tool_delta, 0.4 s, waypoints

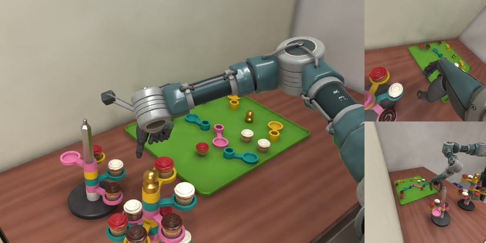R -74 631 826, -20 98 6, 27 -1 96, 48, tips 15 15 124, 23 78 126, 7 79 125, -10 40 66, -21 40 59. Base. Camera 778, 2 56 83, 100 -4 0

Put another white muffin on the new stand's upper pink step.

R393607501498468537499t500500500i500501500m500500500r500500500l500499501
